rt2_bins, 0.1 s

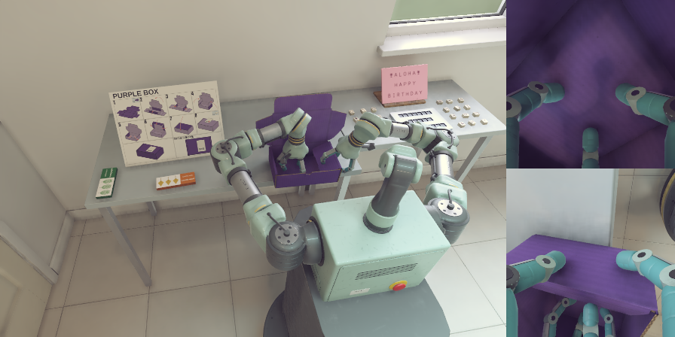R 455 -89 857, 29 23 -93, -84 52 -13, 66, tips 0 -37 147, 33 19 147, -41 24 147. L 484 64 818, 1 -3 -100, 25 97 -2, 58, tips 0 37 146, 32 -19 146, -32 -18 146. Base. Camera -358 354 1724, 69 -10 -72, -16 -99 -2

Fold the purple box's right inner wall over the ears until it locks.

0 127 128 125 115 118 122 158 128 128 127 129 129 127 132 126 127 128 128 128 128 128 128 155 128 128 128 128 128 128 128 128 128 128 128 128
